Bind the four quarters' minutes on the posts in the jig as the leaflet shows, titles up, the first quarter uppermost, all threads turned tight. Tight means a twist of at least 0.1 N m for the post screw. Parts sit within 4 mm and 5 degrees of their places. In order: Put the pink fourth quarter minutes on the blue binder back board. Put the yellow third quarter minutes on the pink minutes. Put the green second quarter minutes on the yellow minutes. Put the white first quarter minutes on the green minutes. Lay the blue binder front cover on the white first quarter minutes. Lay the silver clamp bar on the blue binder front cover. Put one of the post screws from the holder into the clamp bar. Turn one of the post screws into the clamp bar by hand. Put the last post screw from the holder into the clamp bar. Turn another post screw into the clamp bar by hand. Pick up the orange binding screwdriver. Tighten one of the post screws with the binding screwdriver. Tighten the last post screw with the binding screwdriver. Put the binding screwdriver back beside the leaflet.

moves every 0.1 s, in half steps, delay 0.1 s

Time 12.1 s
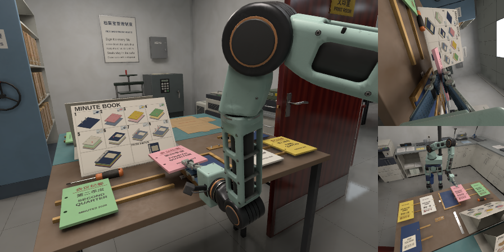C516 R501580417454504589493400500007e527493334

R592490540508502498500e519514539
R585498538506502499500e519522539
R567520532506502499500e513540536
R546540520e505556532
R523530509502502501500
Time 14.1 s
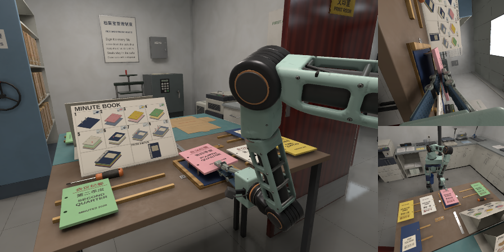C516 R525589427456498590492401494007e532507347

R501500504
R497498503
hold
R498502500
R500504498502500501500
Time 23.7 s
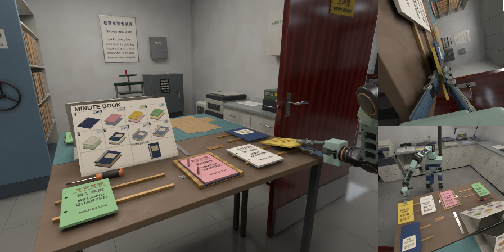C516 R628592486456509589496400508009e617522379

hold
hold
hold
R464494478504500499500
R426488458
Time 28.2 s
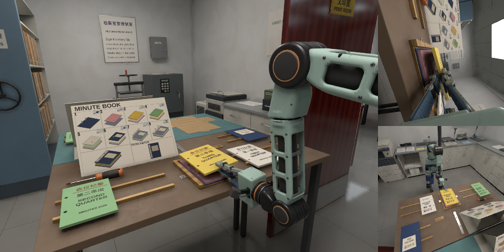C516 R526590427451499587491401494007e557502366

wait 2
R500504500499500502500
R500508500493500506500
R500510500492500508500
R500508500493500506500
R500510500493500506500
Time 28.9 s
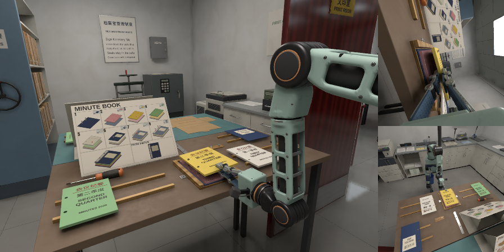C516 R526591427452502587494400499007e558502367

R500508500491500504515
R500500500488500501500
R500494498486500495500
R501498498481500490500
R503498495481500488500
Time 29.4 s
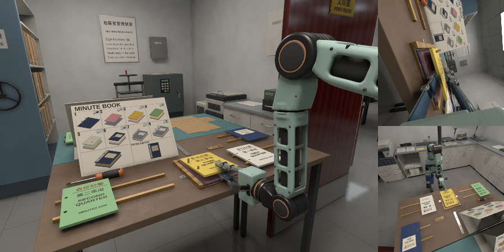C516 R526592427452512587494401510022e560494366

R505496495479500489500e505440478
R507496494477500489500
R512496489476500487500
R519496483476500487500
R521498477481500488500
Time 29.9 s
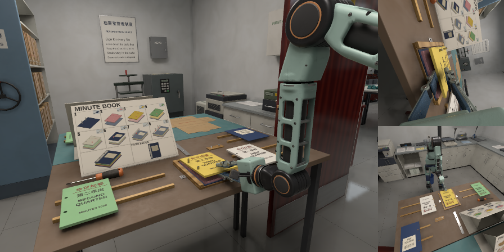C516 R527591426454532583485405528023e562481361

R525496474488500493500
R530488468
R532480468498500499500
R518486479
R505496495
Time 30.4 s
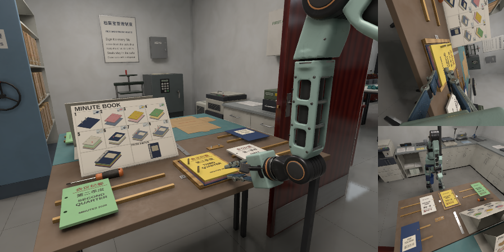C516 R535588418456543579479410538022e567471356

hold
hold
R459494481500500500528e473492480
R417492460498500499500e450486460
R398490450497500497500e443484452
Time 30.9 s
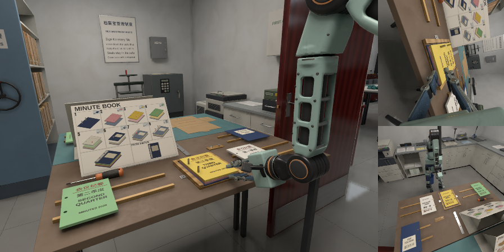C516 R532588416456543579479410538025e565470355

R400490451498500499500e448488453
R403492453496500499500
R403494455
R401494453498502499500
R400496451498502499500
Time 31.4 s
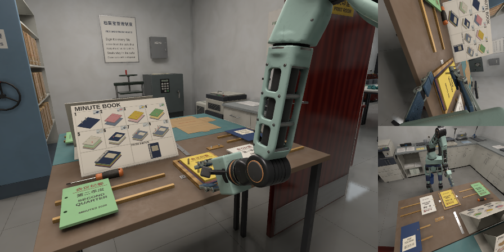C516 R503585402457547577478412541050e549467340

R400498451497500497500
R403500455497500497500
R403500455496500499500
R403500455
R403500453498500499500
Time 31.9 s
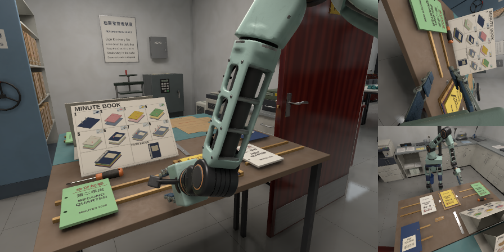C516 R476585390459550577477413544050e538470330

R403504453498500499500
R401506453496500499500
R405508454
R405508454
R408508456498500499500
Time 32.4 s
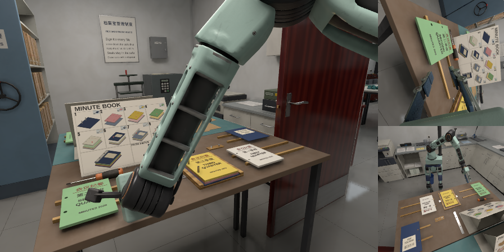C516 R449586377461552575476415546050e527480321

R417508460
R433506468498498500500
R463502484
R488500494
hold
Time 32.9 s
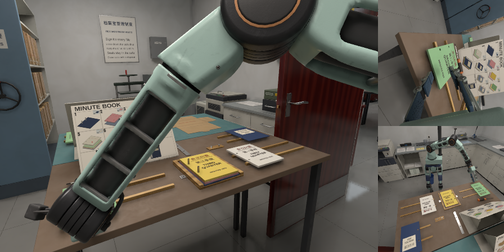C516 R432588369461554575475416548050e521488317

hold
hold
hold
R500498502
R501498504
R500500502
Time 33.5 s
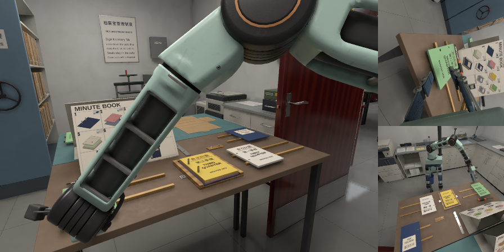C516 R432588369461554575475416548050e521488318

hold
hold
hold
R496516507
R491532512498502499500
R489534515
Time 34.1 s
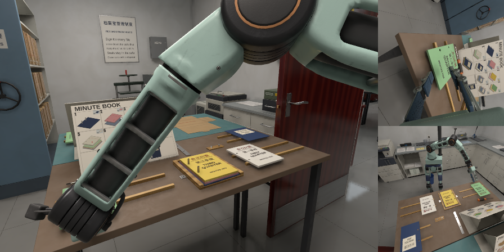C516 R431590370461554574475416548050e520491318

R491526514
R493514514
R493506516
R493500514
R496494509
